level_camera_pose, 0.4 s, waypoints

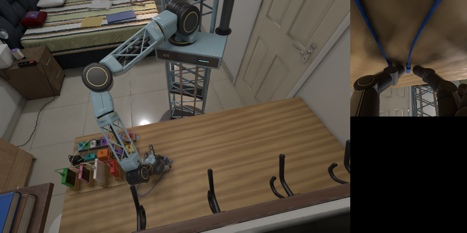R -111 993 385, 35 76 55, -82 -4 57, 16, tips 0 -20 175, 30 124 157, 0 19 178, -30 119 162. Camera 1016, -3 81 58, 100 4 0
R472748346535576555418496557016t500500500i500500500m500500500r500500500

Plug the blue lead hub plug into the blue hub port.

R472749346534576555418496557014t500502500m500498500r500505496
